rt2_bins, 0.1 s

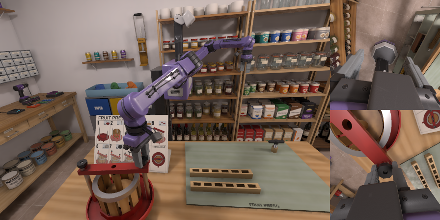R 50 -782 242, 0 1 -100, 24 97 1, 33. L 540 216 371, 1 0 -100, 22 -98 0, 94. Base. Camera 272 -1178 625, -27 88 -40, 96 26 -7

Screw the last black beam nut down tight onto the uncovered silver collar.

0 128 128 128 128 128 91 194 128 128 128 128 128 128 0 128 128 128
